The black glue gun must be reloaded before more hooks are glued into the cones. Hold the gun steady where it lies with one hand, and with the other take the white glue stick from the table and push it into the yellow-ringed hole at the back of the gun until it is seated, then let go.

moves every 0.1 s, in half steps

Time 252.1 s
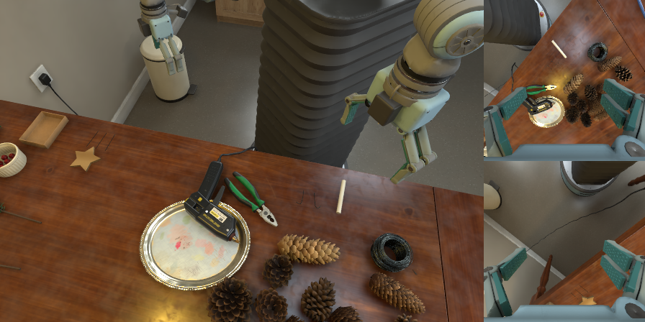C557 R444644433500600500552500415120e494602464 L556602324500600500552500414120e610519331

hold
L503504502500498500500
L512520507501492498500
L523544517503484495500
L534566528504474493500
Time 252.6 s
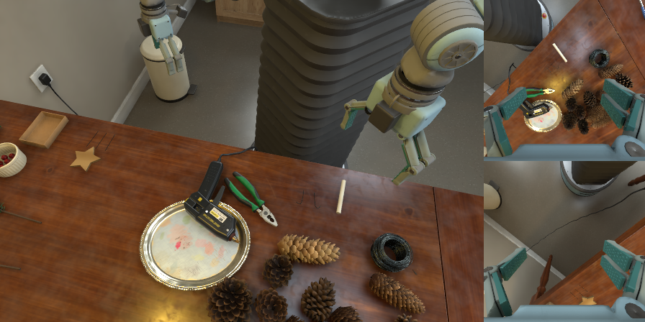C557 R444645433500600500552500415120e494602464 L559609326502600502559500419120e612525330

L541584540501462494500
L538590549499454497500e545624507
L533588556498448499500e544626520
L523574557494448501500e541616533
L515558552493452503500e534602540
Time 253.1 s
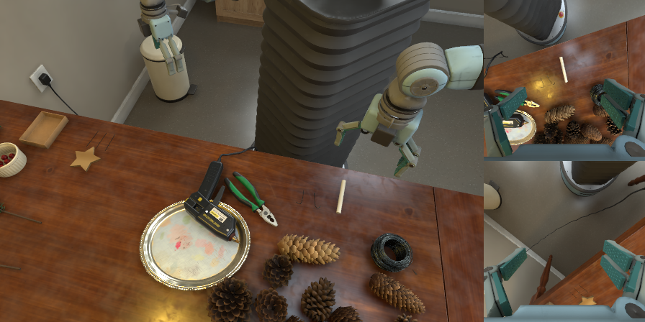C557 R444645433500600500552500415120e494602464 L567632339502600501588499453120e623556333

L508540540496460502500
L503522525499474502500
L501508510499488502500
hold
L500500500
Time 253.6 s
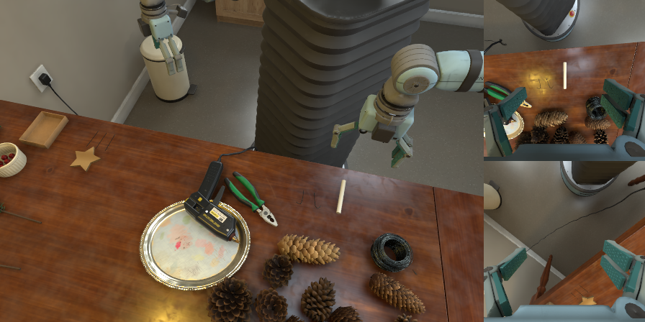C557 R444645433500600500552500415120e494602464 L568636344500600500595500469120e627567339

hold
hold
R500506500 L500506500e500506500
R500516500e500518500 L500518500e500518500
R502530501e500534500 L499532502e500532500
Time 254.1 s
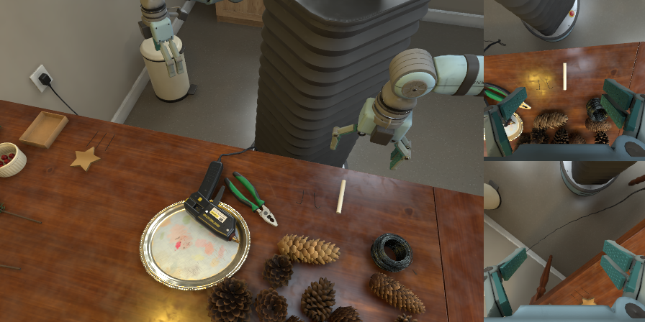C557 R444647433500600500552500415120e494604464 L568639344500600500595500469120e627570339

R500542500e500544500 L499542502e499546502
R500554500e502546501 L500552500e502562508
R499552502e502544501 L498550499e501562510
R499544502e502542501 L500544500e501552506
R500542500e500542500 L500542500e501546503
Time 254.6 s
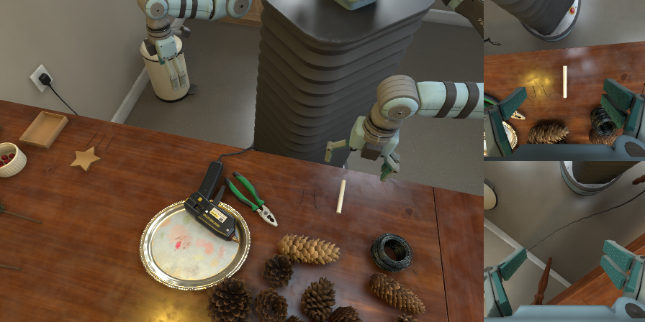C557 R444661433500600500552500415120e494616464 L568653344500600500595500469120e628585341

R500538500e500540500 L499540502e500540500
R500538500e500542500 L499538502e499538497
R500538500e500542500 L500538500e499538497
R500540500e500540500 L500540500e499538497
R500538500e500540500 L500538500e499538497
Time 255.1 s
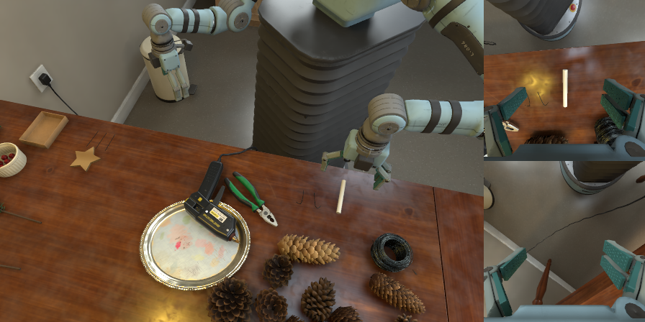C557 R444672433500600500552500415120e494627464 L568663344500600500595500468120e628596341

R500538500e500540500 L500538500e499538497
R500532500e498538499 L500532500e498524492
R500520500e497530498 L500520500e497506486
Le496498491
hold
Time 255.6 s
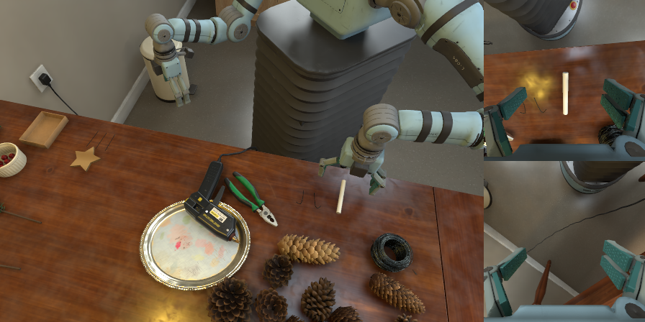C557 R444677433500600500552500415120e494636464 L568669344500600500595500468120e627600339

hold
L502502501
hold
R500502500 L500502500500500500460
L499506502500500500460
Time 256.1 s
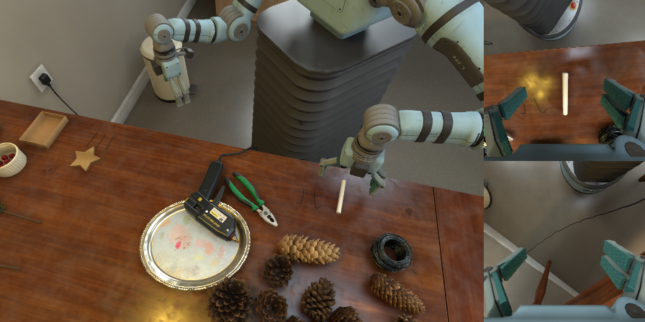C557 R444677433500600500552500415120e494635464 L568669344500600500595500468117e627601339

L501508503500500500460
L501508503500502500460
L501508503500502500460
L501510503500500500460
L502510501500500500473
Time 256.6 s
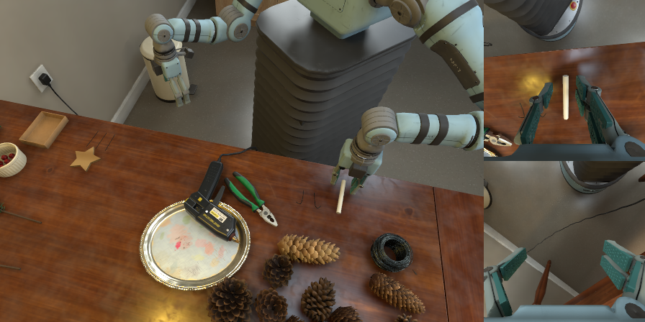C557 R444677433500600500552500415120e494635464 L568672345500600500595500468032e628606342

L500510500
L500510500
L500508500
L500508500
L500506500
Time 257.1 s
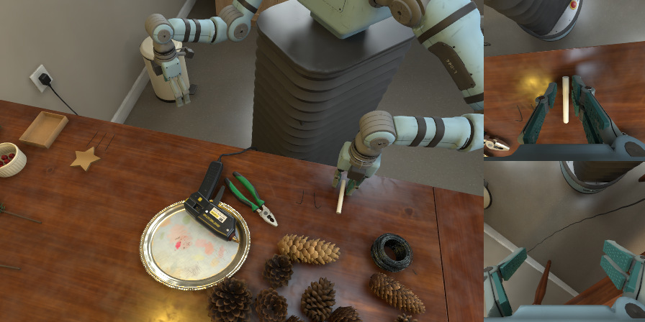C557 R444677433500600500552500415120e494635464 L568674344500600500595500468027e628610344

L500506500
L500508500
L500508500
L500500500
hold
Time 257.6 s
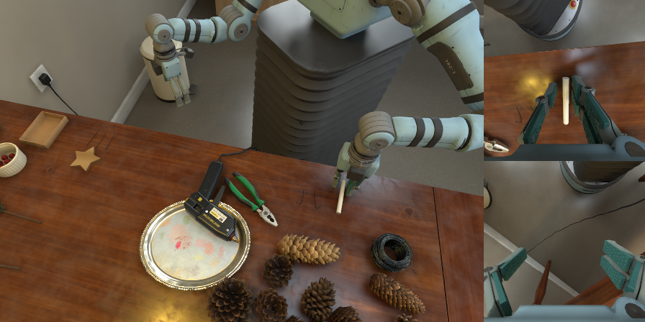C557 R444678433500600500552500415120e494635464 L568675344500600500595500468027e628612345

hold
hold
hold
hold
L500500500500500500473
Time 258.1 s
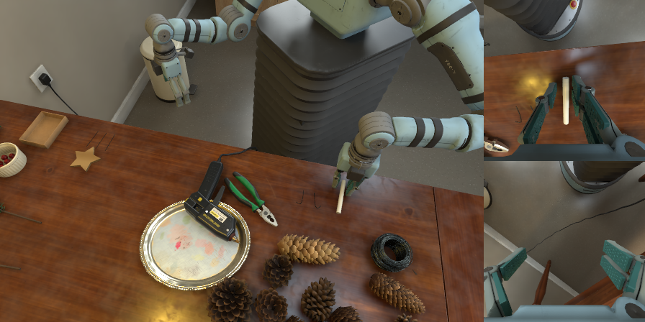C557 R444678433500600500552500415120e494635464 L568675344500600500595500468027e628611345

hold
hold
hold
hold
hold
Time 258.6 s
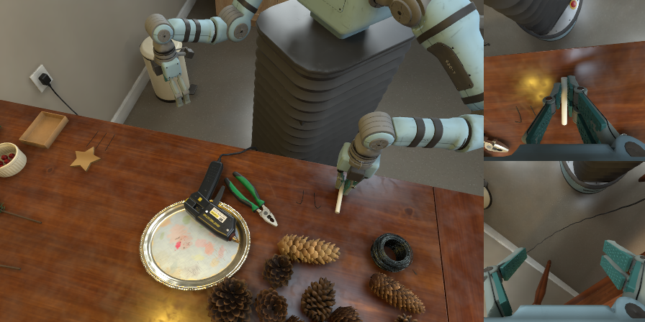C557 R444678433500600500552500415120e494635464 L568675344500600500595500468009e628612345

R501498498500500500496 L500496500
R506492487494498499500 L497482501
R512484472489496495490 L488468497499496502500
R519478462484494495500 L461462490496490510500
R522472453481492493492 L433460482495484516500
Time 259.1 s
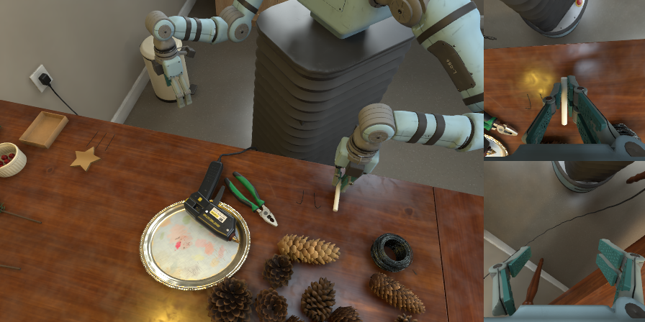C557 R447674427503600491555491417107e494635462 L562668343496600498596504473009e626609342

R525474449479492492500 L416468476493478519500
R525476449479492492492 L405478471492474521500
R526476448478492491500 L398484471493470522500
R523478448478492491492 L399484473493470522500
R523480448478492491500 L398484474495470520500
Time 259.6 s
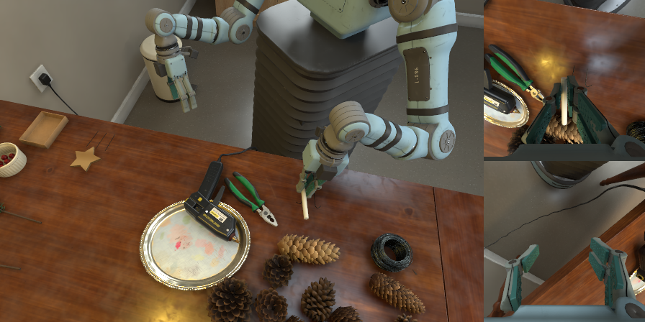C557 R454667413511595472560471425087e495634459 L537662335480597491598520497009e604632350

R525482449478492491493 L399486477496468518500
R526484448478492491500 L396488482498466518500
R526486448479492492493 L396488489498466515500
R526488448476492492500 L394490495500468512500
R526488448476494492493 L393490502501468510500
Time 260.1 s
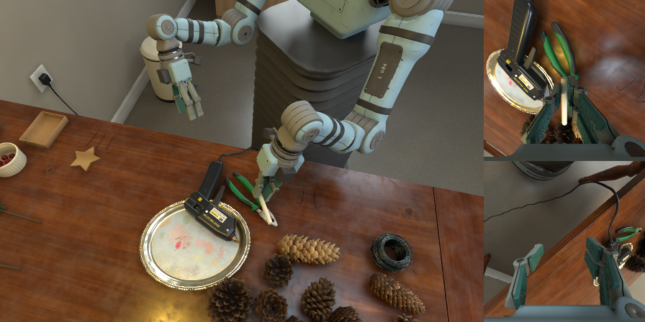C557 R461663398520587455562453437071e496633455 L509660332472595485591531526009e572640361

R526490448476494492500 L394490507501468510500
R526492448476492492492 L395490513501470510500
R525496452478492491500 L398490516500472507500
R525498452478492491495 L399490522500472507500
R526498448476492492500 L397490525500474507500
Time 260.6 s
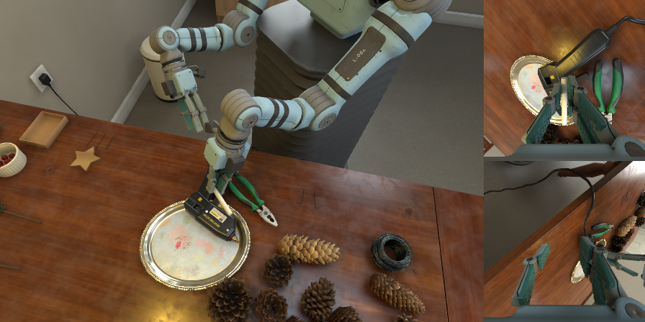C557 R468662384531575441562437453054e498632452 L481658335473594480579534551009e545632373

R526500448478494493500 L399490529499476509500
R524502451478494493500 L402492533498476511500
R524504451476492492500 L402494536498476511500
R526506450476492492500 L403502538497476512500
R524508451478494493500 L408510537495476516500
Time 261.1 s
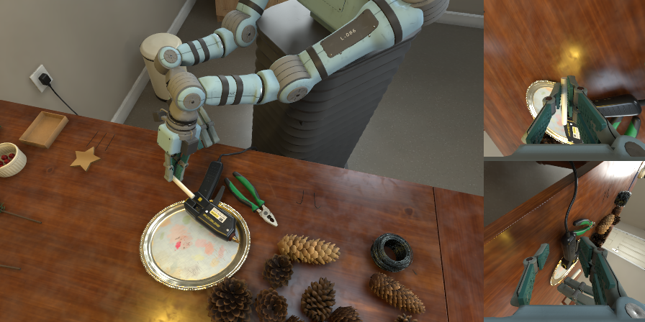C557 R475663370541559430560425471054e498630448 L455658344473592472562539568009e527616381

R520508461483496494500 L428516533493480515500
R512506472488498497500 L451518526493488515500
R507502485 L474512515
L491504506
R500500500500500500500
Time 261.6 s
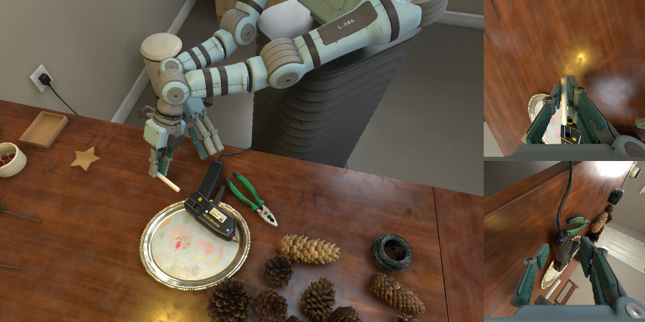C557 R477664365543553427559422478054e497627446 L446661348468589466553546571009e522608383

L501500503502500501500
hold
hold
R505512489 L500506500
R509522478 L501514498
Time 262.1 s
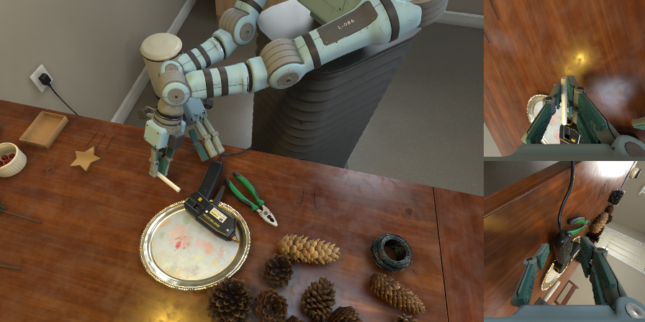C557 R478666363544552427558422479054e497626446 L446662348468589467553546571009e522608383

R514520473 L499520497
R517516473 L501524498
R515510476 L501522498
R512504481499500502483 L501520498
R507504488 L505514496
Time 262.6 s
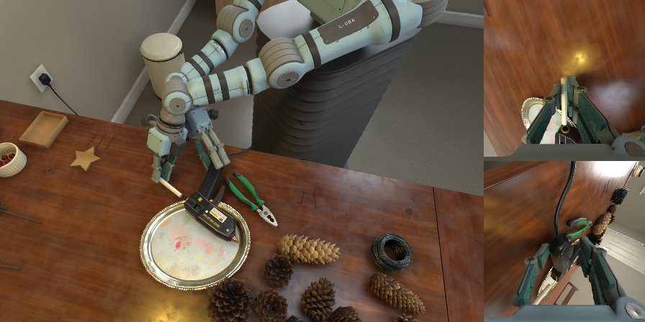C557 R481669357544552427559422479046e496621441 L446668348468589467553546571009e522606382

R503504495500502500469 L509508494
R501502498 L509504494
L506500494498500499500
L504500498
hold
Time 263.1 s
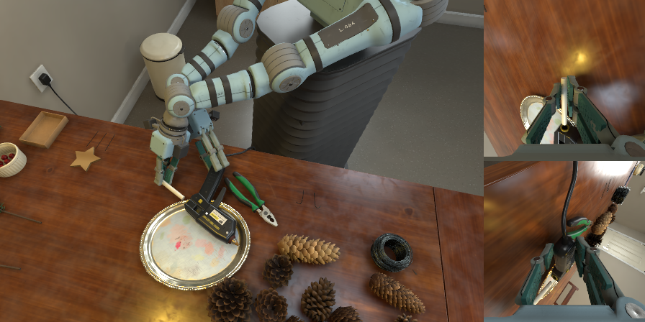C557 R482670357543552426559422479038e496621441 L448669346468589466553546571009e523610382

L500500500
hold
hold
hold
hold
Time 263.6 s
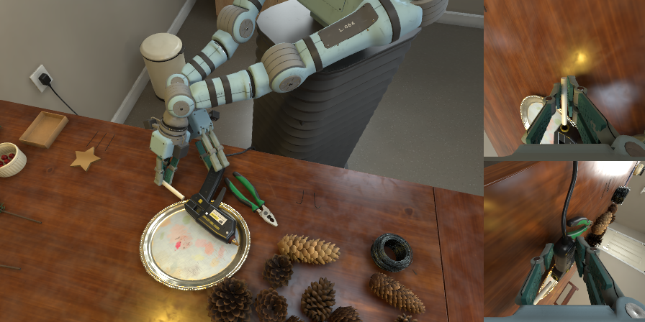C557 R482670357543552426559422479038e496621441 L448669346468589466553546571009e523610382

hold
hold
hold
L503500499
L507502497500502500500
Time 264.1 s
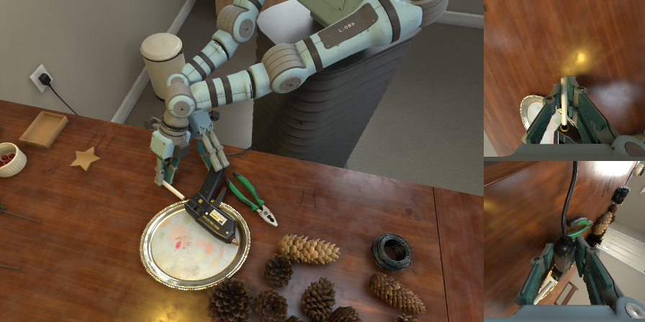C557 R482670357543552426559422479038e496621441 L448669346468589466553546571009e523610382

L508502495
L508502495499502502500
L507502497499504502500
L507502497
L508502495
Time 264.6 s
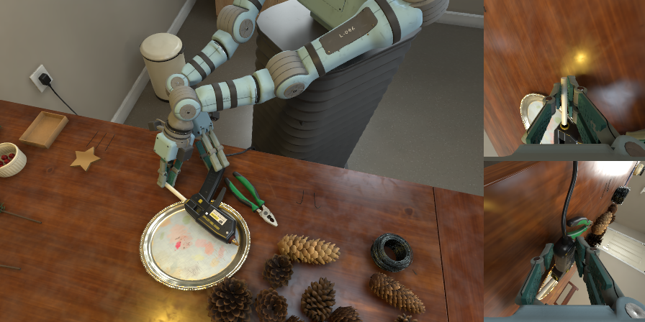C557 R482670357543552426559422479038e496621441 L450670345467588467555547569009e526615383

L508500495
L508500495
L505500496
L505502496
L505500496
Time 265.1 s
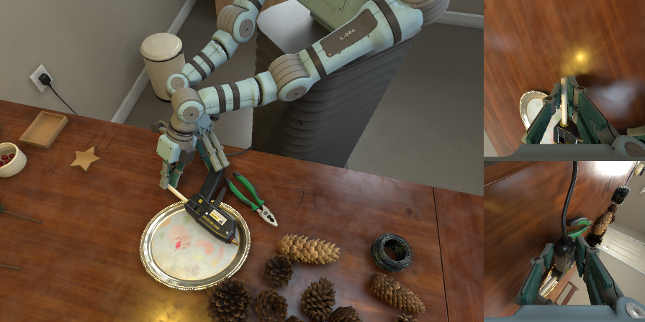C557 R482670357543552426559422479038e496621441 L451670344467588467555547569009e527617383

L506500494
L506500494
L508500495
L509500494
L509502494
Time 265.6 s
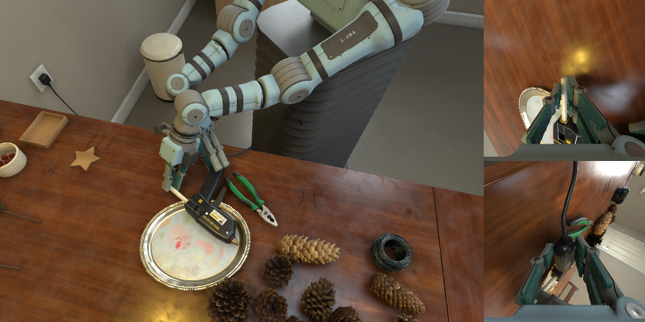C557 R482670357543552426559422479038e496621441 L453670342467588467555547569009e529619382

L509500494
L509500494
L509500494
L510502492
L508500491
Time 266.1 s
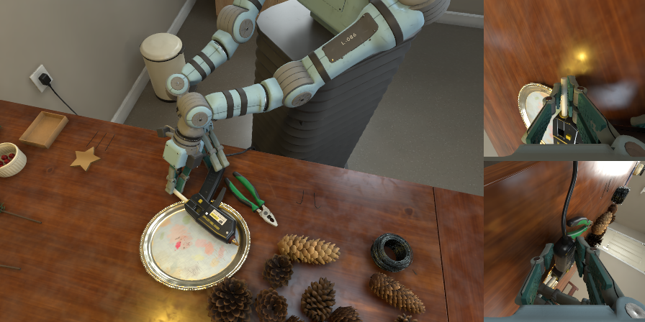C557 R482670357543552426559422479038e496621441 L456670340467588467555547569009e531621382

L510500492
L509500494
L509500494
L509502494
L510502492
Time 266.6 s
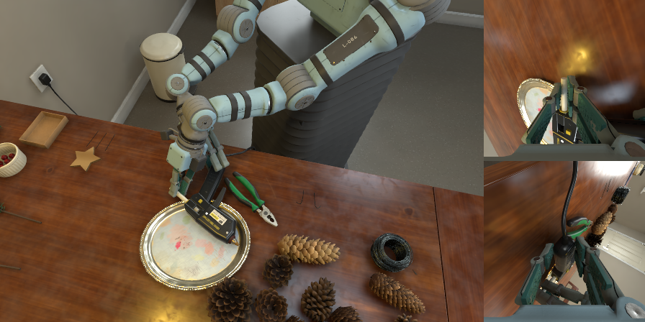C557 R482670357543552426559422479038e496621441 L458670338467588467555547569009e532623381

L508500491
L509500494
L509500494
L506500494
R499500502500502500500 L504500498
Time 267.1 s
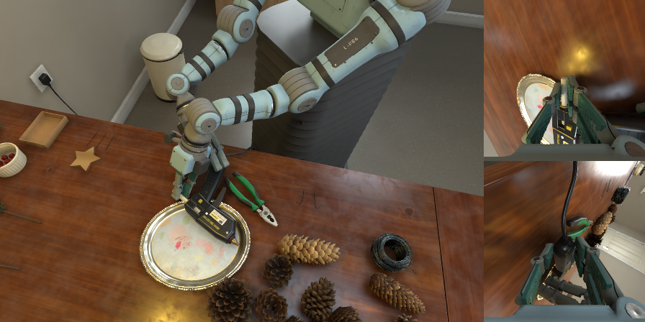C557 R482670357543552426558422479038e496621441 L460670337467588467555547569009e534625380

R499500502502504501500 L503500499
R497500501502504501500 L503500499
R496500502500504500500
R496500502501504503500 L502500497
R497500501501504503500 L502500497
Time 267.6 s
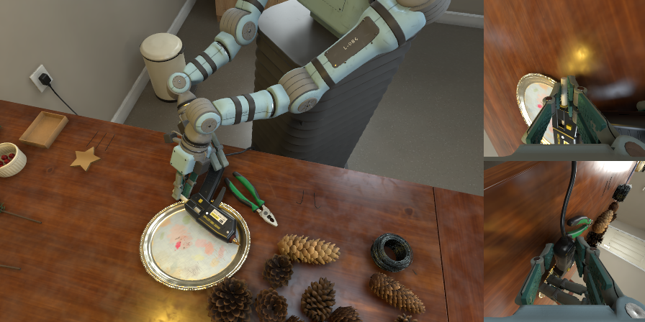C557 R481670357541552425558422477037e498624442 L460670336467588467555547569009e534625380

hold
hold
R497500501502500501500 L497500501
R498500499502498501500 L495500504
L495500504
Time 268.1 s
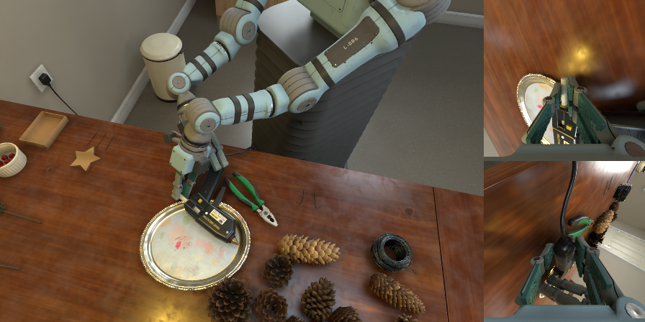C557 R481670357541553426558422477037e498623442 L460670337467588467555547569009e534625380

hold
L498500503502500501500
R503500499
L501500503502500501518
hold
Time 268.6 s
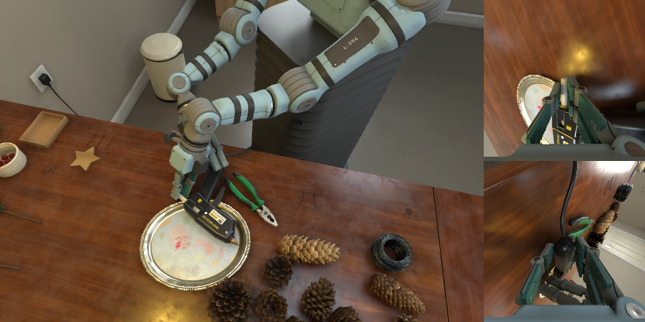C557 R481670357541553426558422477037e498623442 L460670337466588467555547569016e534625380

hold
hold
R502498501500500500516 L500498500
R502494501 L500492504
R500494500 L501486510
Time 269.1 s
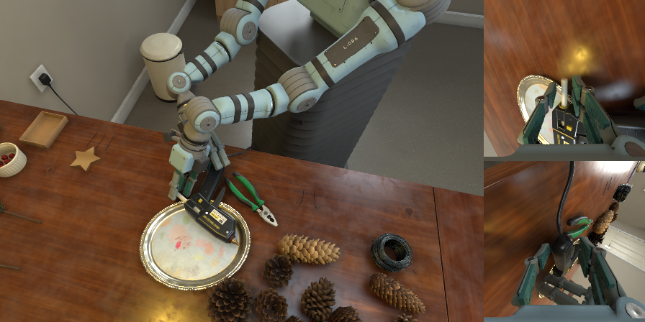C557 R481669357541553426558422477054e498624442 L460669338466588467555547569027e534625381

R500496500 L499480516
R499498502 L498474518501500498503
R496494510 L496468518
R490486520 L495464516500500500503
R485478528 L495454511
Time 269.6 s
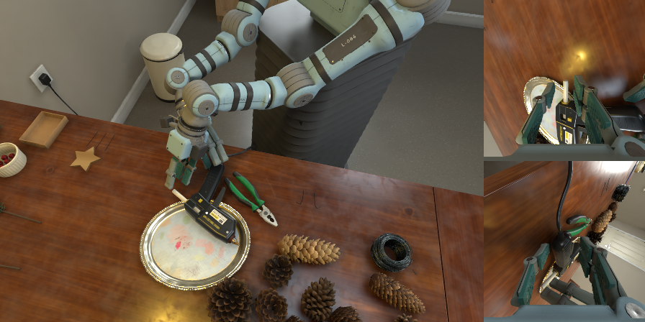C557 R480667360541553426558422477053e499625443 L459661342466588468555546569033e532624384

R481470535 L496448507500500500504
R477454540 L494442499
R479442541 L491440492
R483444532 L494450491498500499503
R489456521 L497464493
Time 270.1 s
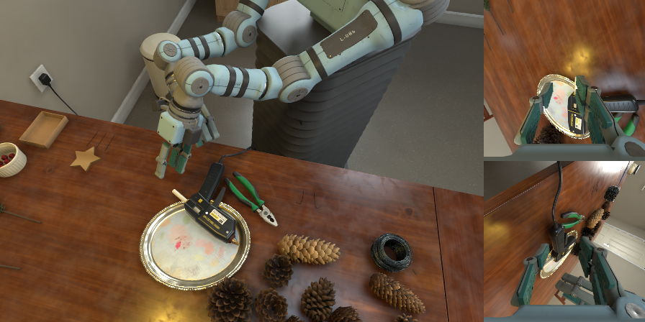C557 R474654369540553426559423476053e499630449 L457647341466588467555547569040e528618383

R494474510 L498480496
hold
hold
hold
hold
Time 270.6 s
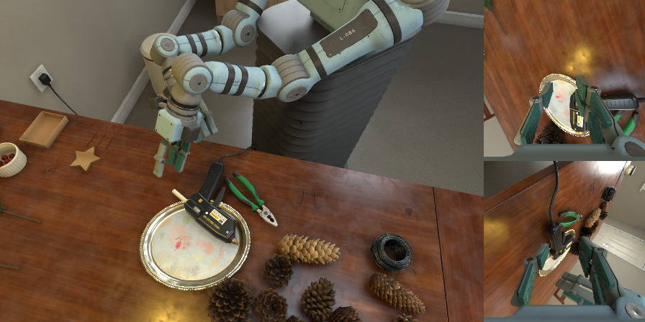C557 R474652370541553426558422477053e498630449 L457645341466588467555547569040e527617382

hold
hold
hold
hold
hold
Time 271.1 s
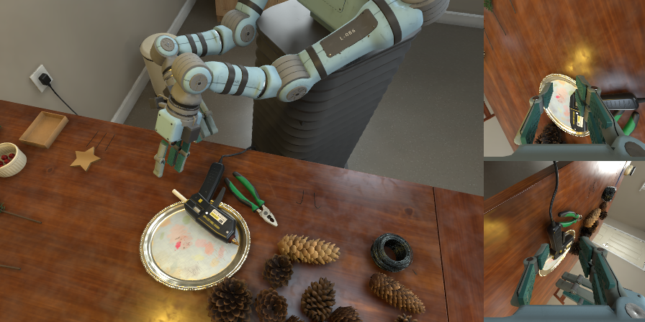C557 R474652370541553426558422477053e498629449 L457645341466588467555547569040e527617382

hold
hold
hold
hold
hold
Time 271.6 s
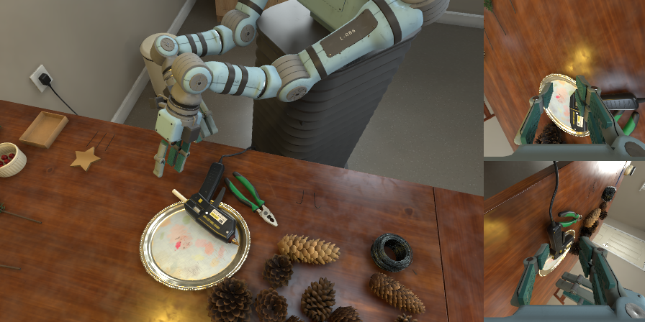C557 R474652370541553426558422477053e498629449 L457645341466588467555547569040e527617382

done
